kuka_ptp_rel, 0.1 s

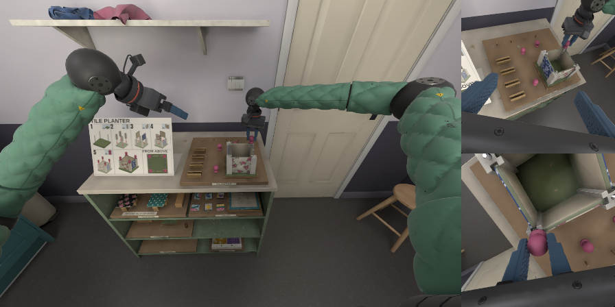R joints 102 46 -108 96 -83 79 -105, 834 -264 171, 0 0 -100, 45 89 0, 26. L joints 64 39 -38 130 -112 88 30, 676 76 411, 53 -53 -66, -69 -72 2, 110. Torso joints 700. Base. Camera 149 -18 623, 78 -15 -61, -19 -98 0

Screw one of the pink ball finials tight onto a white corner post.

R: PTP_REL {A1 0.01, A2 -0.05, A3 -0.04, A4 -0.01, A5 0.04, A6 -0.12, A7 11.63}
R: GRIP(0.4)
